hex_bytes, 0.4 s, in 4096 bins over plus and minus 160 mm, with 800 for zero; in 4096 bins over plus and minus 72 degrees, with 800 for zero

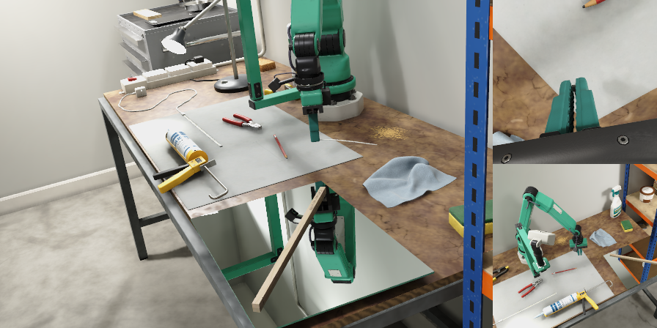R 95 510 1299, 0 100 -2, 5 2 100, 5. Camera 579, -6 40 92, 99 14 0

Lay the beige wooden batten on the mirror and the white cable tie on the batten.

8017FF7F9800800800FFF
